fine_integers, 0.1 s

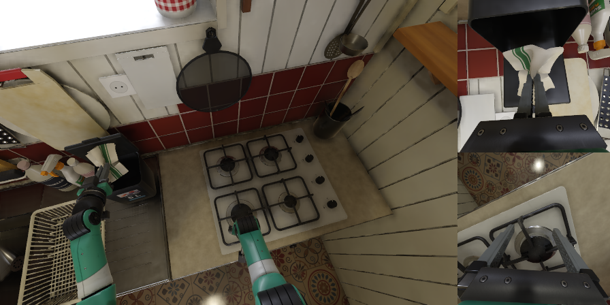R 335 -23 73, 0 0 -100, 0 100 0, 80. L 418 500 289, 75 46 -47, -52 85 0, 3. Base. Camera 261 15 924, 44 11 -89, 23 -97 0
33548,-2278,7290,-2,31414,0,8000,41799,49969,28947,-5613,19987,3403,289,0,0,0

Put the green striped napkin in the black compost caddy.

33554,-2301,7289,-6,31410,-1,8000,42124,50164,25551,-6000,20938,3186,0,1,0,0
